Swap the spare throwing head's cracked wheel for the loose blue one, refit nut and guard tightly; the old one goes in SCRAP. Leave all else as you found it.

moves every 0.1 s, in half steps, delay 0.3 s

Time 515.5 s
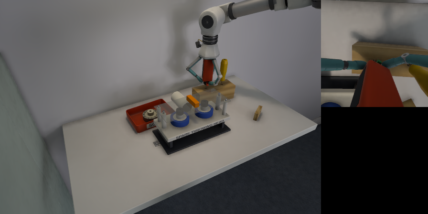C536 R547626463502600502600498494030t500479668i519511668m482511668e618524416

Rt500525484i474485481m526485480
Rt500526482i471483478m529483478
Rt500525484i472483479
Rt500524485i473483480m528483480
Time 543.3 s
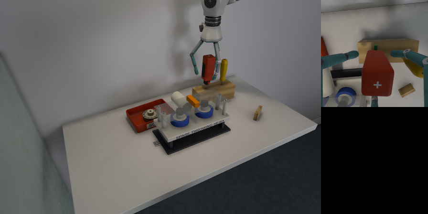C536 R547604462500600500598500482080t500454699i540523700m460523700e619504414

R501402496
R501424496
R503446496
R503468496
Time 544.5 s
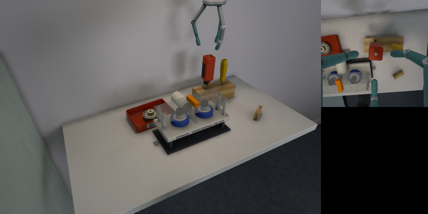C536 R547576462500600500598500482080t500454699i540523700m460523700e620493410

hold
hold
hold
hold
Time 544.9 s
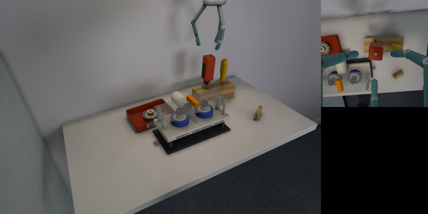C536 R547576462500600500598500482080t500454699i540523700m460523700e620493410

done
